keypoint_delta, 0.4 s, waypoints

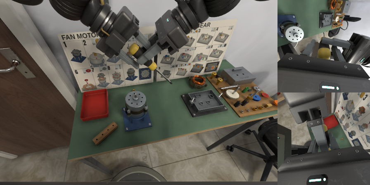R 9 191 299, -70 71 0, 0 0 100, 33. L 14 198 298, 70 71 0, 71 -70 0, 56. Base. Head 0 50. Camera 509, 0 77 64, 100 0 0

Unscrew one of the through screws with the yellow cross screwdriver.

R500500500499500532499500467 L499500501472528500529472499
